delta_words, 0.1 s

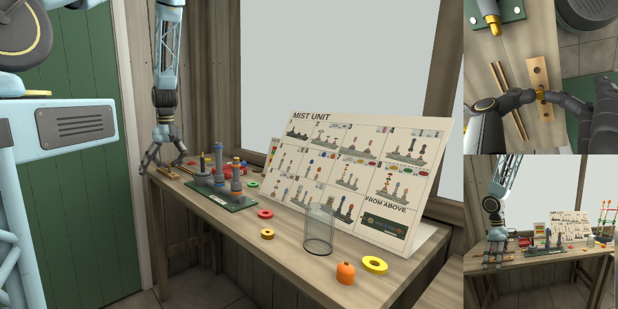R -259 271 968, -1 100 0, -92 0 -39, 12, tips 0 -20 158, 30 106 171, 0 15 160, -30 104 172. Camera 312, 0 23 97, 100 1 0

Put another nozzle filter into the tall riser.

R right 22 up 23 near 11 tipaway 0 close 12t500504498i500495503m500493497r500492504
